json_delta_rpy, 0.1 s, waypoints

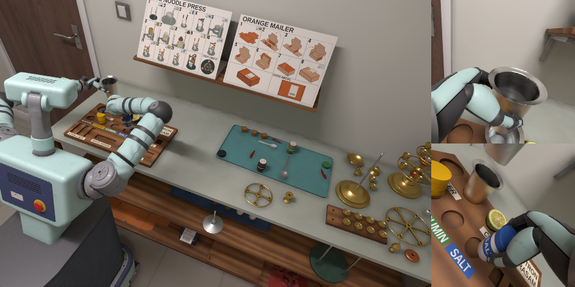R 568 5 93, 0 -1 -100, 99 17 0, 32, tips 13 15 104, 18 60 105, 4 59 105. L 656 157 196, 44 -76 -48, -86 -50 0, 58, tips 12 -5 105, 17 -76 107, 3 -74 106. Base. Camera -333 -710 1056, 69 18 -70, 34 -93 9

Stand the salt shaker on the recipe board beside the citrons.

{"right": {"position": {"x": 0.4, "y": -1.2, "z": -0.1}, "rotation": {"roll": 0.1, "pitch": 0.1, "yaw": 0.2}, "grip": 0.22, "thumb": {"thumb_x": 0.9, "thumb_y": 16.3, "thumb_z": -3.0}, "index": {"index_x": -1.0, "index_y": -9.4, "index_z": -2.3}, "middle": {"middle_x": -0.4, "middle_y": -5.8, "middle_z": -1.9}}, "left": {"position": {"x": 0.3, "y": -0.9, "z": -0.1}, "rotation": {"roll": 0.1, "pitch": 0.0, "yaw": -0.1}, "grip": 0.53, "thumb": {"thumb_x": 2.2, "thumb_y": -27.6, "thumb_z": -3.4}, "index": {"index_x": -0.2, "index_y": 10.7, "index_z": 0.5}, "middle": {"middle_x": -0.1, "middle_y": 15.0, "middle_z": -2.5}}, "base": {"forward": -1.6, "left": 13.0, "turn_left": 0.0}}
